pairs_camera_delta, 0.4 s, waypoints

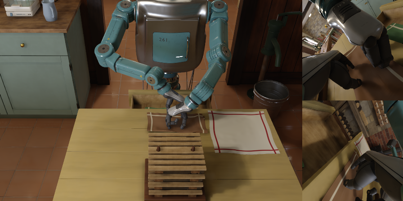R 119 71 1457, -1 94 33, 100 1 0, 26, tips 15 19 124, 15 75 125, 6 44 75. L 110 118 1397, 0 86 51, 100 1 0, 25, tips 15 -19 124, 15 -74 125, 6 -44 75. Base. Camera 1779, 0 -78 -62

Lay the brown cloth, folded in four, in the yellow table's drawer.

R: position x=+0 y=+2 z=+2 rotation rx=+0.1 ry=+0.0 rz=-0.1 grip=-7 thumb thumb_x=+0 thumb_y=+5 thumb_z=+0 index index_x=-1 index_y=-6 index_z=+0 middle middle_x=+0 middle_y=+0 middle_z=-1 | L: position x=+0 y=+2 z=+2 rotation rx=+0.1 ry=+0.0 rz=+0.0 grip=-6 thumb thumb_x=+0 thumb_y=-5 thumb_z=+0 index index_x=-1 index_y=+3 index_z=+0 middle middle_x=+0 middle_y=+0 middle_z=-1
